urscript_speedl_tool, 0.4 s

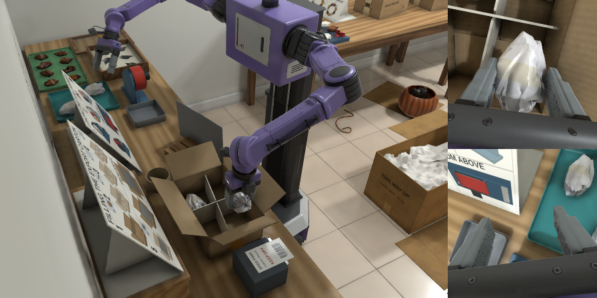R -500 814 1551, -24 80 -54, -84 11 53, 77. L 51 887 867, -6 99 12, 89 0 46, 61. Base. Camera 1013, 0 62 78, 100 0 0

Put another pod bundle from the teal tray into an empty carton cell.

speedl(in_tool([0.084, 0.158, 0.149, -0.66, -0.07, 0.70]), a=5) # right
rq_move(38) # right
speedl(in_tool([-0.001, 0.000, 0.003, 0.00, 0.00, 0.00]), a=5) # left
rq_move(98) # left
set_base([0.000, 0.000, 0.000])
